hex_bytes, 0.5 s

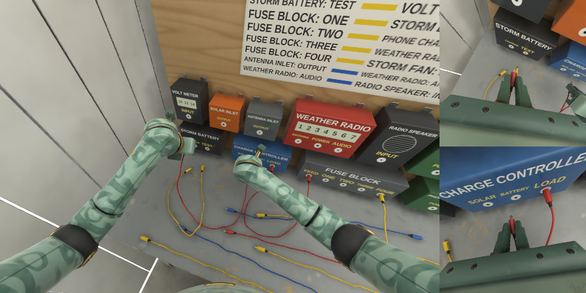R 126 593 409, 20 82 54, 94 -1 -34, 11. L -123 460 412, 7 82 57, 99 1 -14, 11. Base. Head 0 47. Camera 1477, 0 74 68, 100 0 0

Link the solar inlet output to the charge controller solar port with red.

80680480D80C8067F6FFF8137F97FE7E47FD816FEE800800800800800
